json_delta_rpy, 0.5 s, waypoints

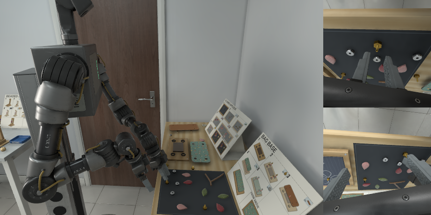R 321 -243 135, 38 2 -93, -5 100 0, 110. L 429 -140 50, 39 -23 -89, 52 85 0, 27. Base. Camera 257 -917 714, 18 92 -34, 98 -20 -2

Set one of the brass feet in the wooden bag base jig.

{"right": {"position": {"x": -0.2, "y": 0.2, "z": -0.2}}, "left": {"position": {"x": -4.3, "y": -1.1, "z": -22.0}}}
